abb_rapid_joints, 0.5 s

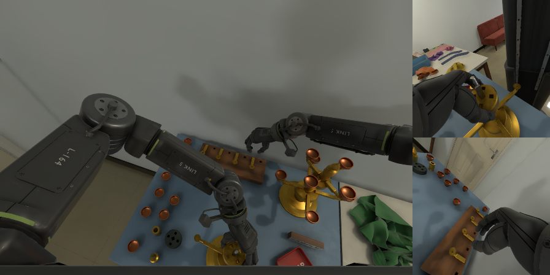R joints 70 49 -104 87 -71 31 129, 504 -181 182, 0 0 -100, 34 94 0, 18, tips 13 24 104, 20 54 105, 5 54 105, -9 34 56, -18 33 50. L joints 75 2 -122 104 -68 40 139, 174 -74 197, -29 24 -92, 64 77 0, 53, tips 13 -8 105, 20 -73 105, 5 -73 105, -8 -36 47, -18 -35 43. Torso joints 931. Base. Head 0 54. Camera 127 -2 790, 58 0 -81, 0 -100 0
T_ROB_R: MoveAbsJ [70.3,49.3,-104.3,87.1,-70.9,30.8,129.5], vmax, fine, tool0;
T_ROB_R: g_MoveTo 17.9;
T_ROB_R: Set_thumb [12.5,24.0,104.5];
T_ROB_R: Set_index [19.9,54.5,105.3];
T_ROB_R: Set_middle [5.4,54.5,105.3];
T_ROB_R: Set_ring [-8.6,34.2,55.5];
T_ROB_R: Set_little [-17.7,32.9,49.6];
T_ROB_L: MoveAbsJ [75.4,2.3,-122.4,104.0,-67.8,40.3,139.0], vmax, fine, tool0;
T_ROB_L: g_MoveTo 52.7;
T_ROB_L: Set_thumb [13.0,-7.6,104.5];
T_ROB_L: Set_index [19.8,-72.5,105.5];
T_ROB_L: Set_middle [5.3,-73.3,105.2];
T_ROB_L: Set_ring [-8.4,-36.2,46.7];
T_ROB_L: Set_little [-18.4,-35.5,42.6];
Set_torso [930.6];
Set_base [0.0,0.0,0.0];
Set_head [0.1,54.4];

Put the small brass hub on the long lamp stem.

T_ROB_R: MoveAbsJ [67.3,43.3,-104.1,80.4,-71.7,27.9,127.7], vmax, fine, tool0;
T_ROB_R: g_MoveTo 19.4;
T_ROB_R: Set_thumb [12.6,23.7,104.5];
T_ROB_R: Set_index [19.9,55.5,105.3];
T_ROB_R: Set_middle [5.4,55.5,105.4];
T_ROB_R: Set_little [-18.2,33.0,48.8];
T_ROB_L: MoveAbsJ [75.4,2.3,-122.5,104.1,-67.9,40.2,139.0], vmax, fine, tool0;
T_ROB_L: g_MoveTo 47.0;
T_ROB_L: Set_thumb [13.1,-6.5,104.5];
T_ROB_L: Set_index [19.8,-73.4,105.4];
T_ROB_L: Set_middle [5.3,-74.3,105.3];
T_ROB_L: Set_ring [-8.5,-36.3,46.4];
T_ROB_L: Set_little [-18.1,-35.5,42.7];
Set_head [0.2,54.4];
